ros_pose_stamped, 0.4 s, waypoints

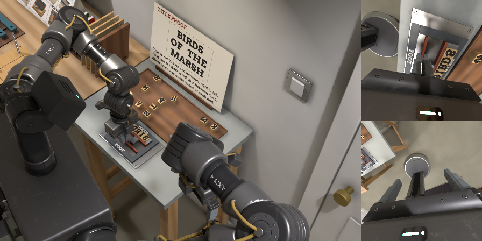R 343 -177 1259, 0 0 -100, 0 -100 0, 110. L 373 326 882, 0 0 -100, 97 26 0, 5. Camera -18 -676 2347, 33 52 -79, 86 -51 1
right_pose: {position: {x: 0.3434, y: -0.1775, z: 1.2594}, orientation: {x: -1.000, y: 0.000, z: -0.001, w: 0.001}}
right_gripper: {position: 0.1100}
left_pose: {position: {x: 0.3731, y: 0.3257, z: 0.8818}, orientation: {x: 0.609, y: 0.793, z: 0.000, w: 0.002}}
left_gripper: {position: 0.0049}

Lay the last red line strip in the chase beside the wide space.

right_pose: {position: {x: 0.3435, y: -0.1775, z: 1.2593}, orientation: {x: -1.000, y: 0.001, z: -0.001, w: 0.001}}
left_pose: {position: {x: 0.3732, y: 0.3256, z: 0.8806}, orientation: {x: 0.621, y: 0.784, z: -0.001, w: 0.001}}
left_gripper: {position: 0.0199}
